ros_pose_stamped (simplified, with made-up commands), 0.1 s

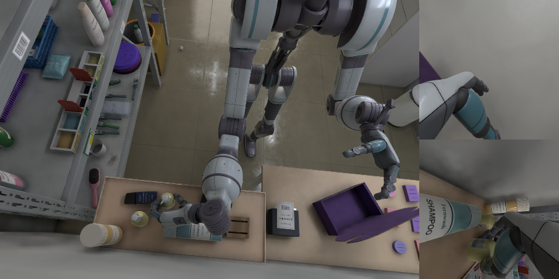R 650 -461 90, -60 -37 -71, 53 -85 0, 47, tips 21 23 153, 30 91 155, 6 90 154. L 571 136 379, 61 -78 15, -79 -61 4, 119, tips 21 13 152, 30 -130 154, 6 -130 154. Base. Camera 760 -348 1045, -37 4 -93, -5 100 6
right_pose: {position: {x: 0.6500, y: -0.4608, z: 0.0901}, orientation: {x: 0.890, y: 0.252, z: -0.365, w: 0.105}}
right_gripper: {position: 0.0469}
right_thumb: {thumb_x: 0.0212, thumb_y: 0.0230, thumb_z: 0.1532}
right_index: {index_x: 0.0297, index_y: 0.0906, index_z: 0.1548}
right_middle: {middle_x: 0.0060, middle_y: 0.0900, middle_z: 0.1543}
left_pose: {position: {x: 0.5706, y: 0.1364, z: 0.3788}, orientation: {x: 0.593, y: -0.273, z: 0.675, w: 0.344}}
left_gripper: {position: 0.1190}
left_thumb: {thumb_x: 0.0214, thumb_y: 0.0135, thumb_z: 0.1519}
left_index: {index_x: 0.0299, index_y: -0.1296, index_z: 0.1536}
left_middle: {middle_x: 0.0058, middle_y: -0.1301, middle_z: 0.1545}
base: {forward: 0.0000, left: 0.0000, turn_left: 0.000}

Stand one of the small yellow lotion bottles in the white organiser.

right_pose: {position: {x: 0.6500, y: -0.4607, z: 0.0901}, orientation: {x: 0.890, y: 0.252, z: -0.366, w: 0.105}}
right_gripper: {position: 0.0325}
right_thumb: {thumb_x: 0.0224, thumb_y: 0.0404, thumb_z: 0.1502}
right_index: {index_x: 0.0292, index_y: 0.0790, index_z: 0.1525}
right_middle: {middle_x: 0.0062, middle_y: 0.0844, middle_z: 0.1526}
left_pose: {position: {x: 0.5704, y: 0.1365, z: 0.3790}, orientation: {x: 0.593, y: -0.274, z: 0.675, w: 0.344}}
base: {forward: 0.0000, left: -0.0002, turn_left: 0.000}
